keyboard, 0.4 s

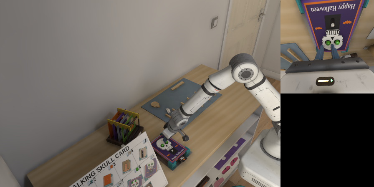R 98 984 891, -24 94 25, -72 0 -69, 24. Base. Camera 1049, -3 59 80, 100 5 0

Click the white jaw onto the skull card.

> d6 r18 w52 k2 q10 l3 z33
